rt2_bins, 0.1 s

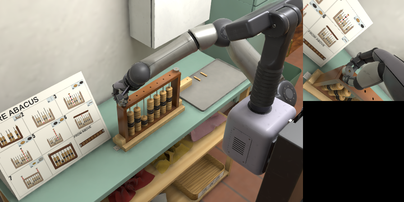R 490 165 225, -1 0 -100, 100 -5 -1, 17, tips 12 25 104, 20 55 105, 5 53 104, -8 36 47. Base. Camera -277 762 1086, 54 -52 -66, -70 -71 0

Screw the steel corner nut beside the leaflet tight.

0 128 128 128 127 127 120 247 127 124 129 128 131 129 128 130 128 128 128 128 128 128 128
